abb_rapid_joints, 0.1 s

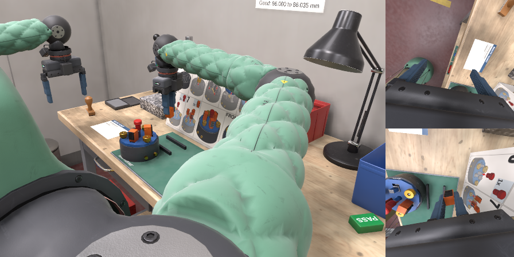R joints 89 -11 -86 63 -94 92 -22, 782 372 109, 0 0 -100, 100 10 0, 21. L joints 76 93 -68 116 93 -96 -77, 564 627 169, 1 0 -100, 98 -19 1, 105. Torso joints 665. Camera 11 -320 508, 72 55 -41, 61 -80 0
T_ROB_R: MoveAbsJ [88.5,-10.9,-86.3,62.7,-93.6,92.4,-22.0], vmax, fine, tool0;
T_ROB_R: g_MoveTo 21.2;
T_ROB_L: MoveAbsJ [76.1,92.5,-68.5,115.9,93.2,-96.0,-77.0], vmax, fine, tool0;
T_ROB_L: g_MoveTo 105.0;
Set_torso [665.1];

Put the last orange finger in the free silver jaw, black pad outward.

T_ROB_R: MoveAbsJ [90.0,-10.4,-84.9,68.2,-92.3,94.5,-11.5], vmax, fine, tool0;
T_ROB_R: g_MoveTo 0.2;
T_ROB_L: MoveAbsJ [76.2,92.5,-68.4,115.9,93.2,-96.1,-77.1], vmax, fine, tool0;
